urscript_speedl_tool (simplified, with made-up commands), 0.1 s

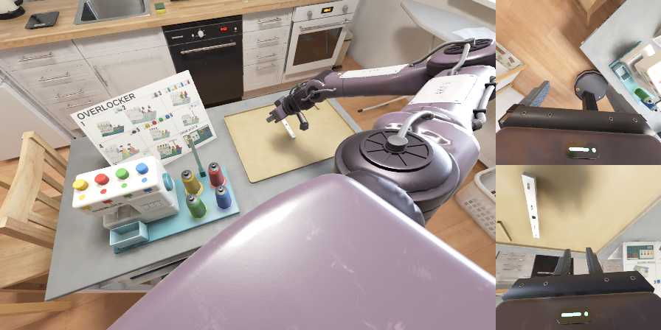R 103 591 612, -39 82 41, -73 -1 -68, 29. L -562 320 -42, 3 100 -3, 48 1 88, 110. Base. Head -44 57. Camera 717, 0 84 54, 100 0 0

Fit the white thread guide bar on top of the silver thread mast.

right: speedl(in_tool([0.026, -0.147, 0.021, 0.26, 0.48, 0.51]), a=5)
right: rq_move(188)
left: speedl(in_tool([0.000, 0.000, 0.000, 0.00, 0.00, 0.00]), a=5)
left: rq_move(0)
set_base([0.000, 0.000, 0.00])
set_head([0.00, 0.00])
